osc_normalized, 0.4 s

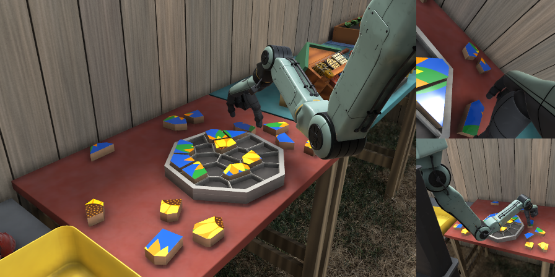R 589 -343 57, -2 -19 -98, 99 -12 0, 63, tips 20 0 149, 20 112 150, 8 52 89, -13 48 79. Base. Camera -37 667 606, 54 -70 -47, -79 -61 0

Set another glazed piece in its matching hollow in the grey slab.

[0.004, 0.001, -0.013, 0.000, 0.000, 0.000, -0.10, 0.000, 0.000, 0.000, 0.000, 0.000, 0.000, 0.000, 0.000, 0.000, 0.000, 0.000, 0.000, 0.000, 0.000, 0.000]
